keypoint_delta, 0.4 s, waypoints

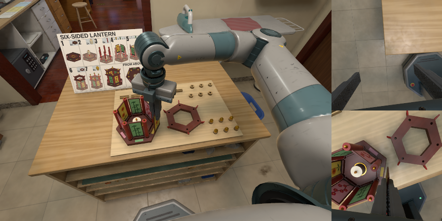R -35 439 336, 0 100 0, 94 1 -35, 3. L -515 351 158, 0 100 0, 97 0 25, 128. Base. Head -14 50. Camera 579, 0 77 64, 100 0 0

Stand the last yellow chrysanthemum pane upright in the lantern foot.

R476503508503500499495500502 L500500500499500500499500500 B500500500
